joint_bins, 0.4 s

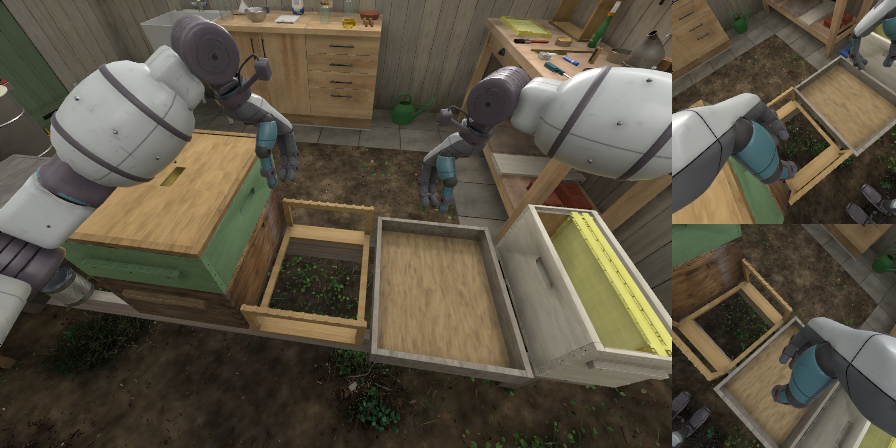R joints 108 56 -88 103 86 -78 39, 670 -243 968, -50 2 -86, 85 19 -49, 42, tips 21 27 153, 30 89 155, 6 90 155. L joints 84 39 -45 106 74 -100 38, 668 122 1051, -44 -8 -89, -85 36 39, 42, tips 21 -26 153, 30 -89 154, 6 -89 155. Torso joints 464. Base. Head 0 49. Camera 202 0 1420, 66 0 -75, 0 -100 0

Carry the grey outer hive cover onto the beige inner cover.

120 147 132 120 133 130 48 92 128 128 128 128 128 128 128 128 128 133 98 110 125 119 132 102 91 128 128 128 128 128 128 128 128 128 128 128 128 128 128 128
